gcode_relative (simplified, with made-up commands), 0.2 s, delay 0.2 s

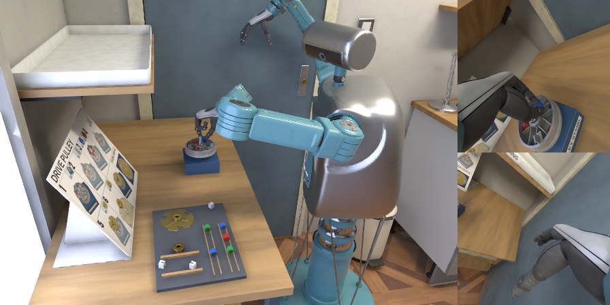R 417 -365 383, 0 0 -100, 100 0 0, 96, tips 15 -12 123, 21 106 124, 4 106 125. L 541 27 117, 17 -2 -99, -98 12 -17, 2, tips 15 -35 124, 16 -59 125, 7 -45 62. Base. Camera 215 1153 694, 17 -86 -48, -98 -21 2

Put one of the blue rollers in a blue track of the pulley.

T2 G91 G1 X-1.3 Y0.0 Z-2.6 A0.0 B0.0 C0.0 S0.0
